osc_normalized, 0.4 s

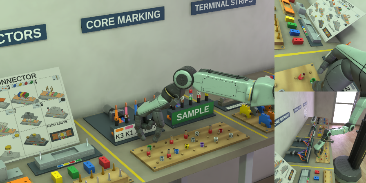R 615 285 49, -2 4 -100, 87 50 1, 12, tips 20 34 149, 21 78 150, 8 52 89, -13 48 79. Base. Camera -478 1261 804, 71 -60 -37, -65 -76 -3

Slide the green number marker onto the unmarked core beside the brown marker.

[-0.007, 0.001, -0.164, 0.000, 0.000, 0.000, 0.79, 0.000, 0.000, 0.000, 0.000, 0.000, 0.000, 0.000, 0.000, 0.000, 0.000, 0.000, 0.000, 0.000, 0.000, 0.000]
